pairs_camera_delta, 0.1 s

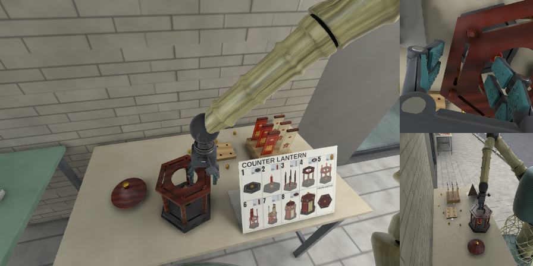R 13 162 650, -1 76 65, -100 -2 2, 72. Base. Head -3 40. Camera 759, 0 -76 -65

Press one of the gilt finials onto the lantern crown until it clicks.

position x=+0 y=-12 z=-10 rotation rx=+0.0 ry=-0.4 rz=-0.3 | base forward=+0 left=+0 turn_left=+0.0
